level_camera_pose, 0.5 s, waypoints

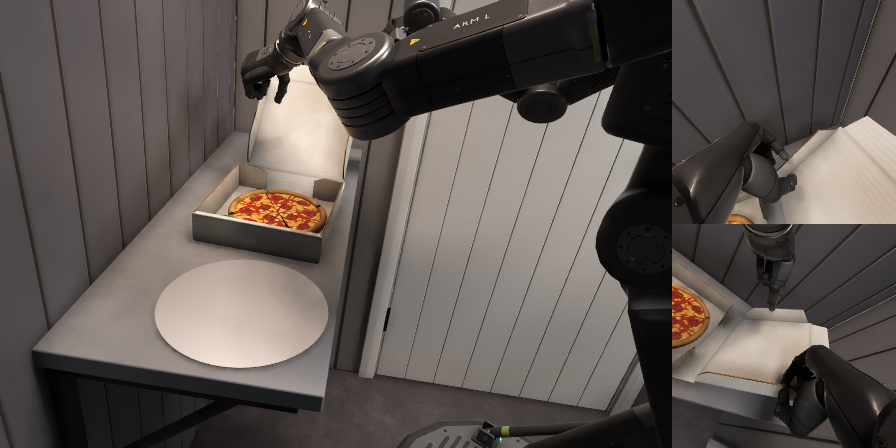R 75 272 1056, 4 99 14, -95 0 30, 0, tips 17 37 106, 19 50 108, 7 45 63, -10 43 56, -22 41 51. L -106 267 1009, 8 87 49, 98 0 -18, 12, tips 15 -27 124, 15 -66 125, 6 -44 74, -10 -41 66, -22 -39 59. Base. Camera 1248, 6 47 88, 99 -12 0
R519568514504599514405500530000t500500500i500500500m500500500r500500500l500500500 L474567502508587549598500482012t500500500i500500500m500500500r500500500l500500500 B500500500

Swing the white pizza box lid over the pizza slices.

R519568514505599514405500530000t502508496i502492494 L470565511508585552598501482012t500501500i499500500m499500500l500500499
